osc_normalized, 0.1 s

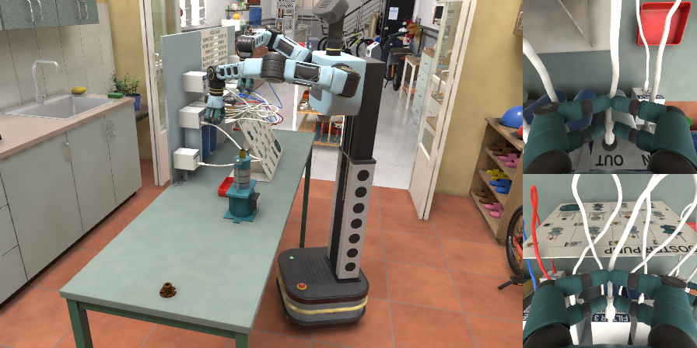R 402 -149 332, 0 0 -100, 33 95 0, 0, tips 19 -7 108, 19 6 107, -19 11 107, -19 -11 107. L 549 2 232, 6 -2 -100, 37 93 0, 0, tips 19 7 107, 19 -6 107, -19 -11 107, -19 10 107. Base. Camera 594 1660 722, -14 -91 -40, -99 14 3

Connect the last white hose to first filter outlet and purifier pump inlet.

[0.000, 0.000, 0.000, 0.000, 0.000, 0.000, 1.00, 0.000, 0.000, 0.000, 0.000, 0.000, 0.000, 0.000, 0.000, 0.000, 0.000, 0.000, 0.000, 0.005, -0.002, 0.001, 0.000, 0.000, 0.000, 1.00, 0.000, 0.000, 0.000, 0.000, 0.000, 0.000, 0.000, 0.000, 0.000, 0.000, 0.000, 0.000, 0.000, 0.000, 0.000]
